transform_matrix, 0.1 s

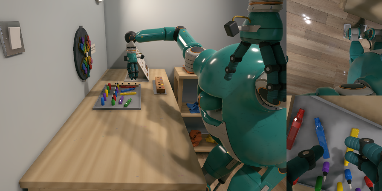R 343 -557 109, -1 0 -100, -22 98 0, 29, tips 0 -23 145, 12 22 146, -12 22 146. L 242 285 309, 0 0 -100, 0 -100 0, 126, tips 0 75 145, 12 -74 147, -12 -74 147. Base. Camera 580 645 441, -23 -91 -35, -97 25 0
right matrix: -0.976 -0.215 -0.011 0.343 -0.215 0.977 0.000 -0.557 0.011 0.002 -1.000 0.109; gripper: 0.029; thumb: 0.000 -0.023 0.145; index: 0.012 0.022 0.146; middle: -0.012 0.022 0.146
left matrix: 1.000 -0.001 0.001 0.242 -0.001 -1.000 0.000 0.285 0.001 0.000 -1.000 0.309; gripper: 0.126; thumb: 0.000 0.075 0.145; index: 0.012 -0.074 0.147; middle: -0.012 -0.074 0.147
base: 0.000 0.000 0.000

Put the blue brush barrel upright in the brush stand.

right matrix: -0.967 -0.256 -0.013 0.348 -0.256 0.967 0.000 -0.568 0.012 0.003 -1.000 0.094; thumb: 0.000 -0.024 0.145; index: 0.012 0.023 0.147; middle: -0.012 0.023 0.147
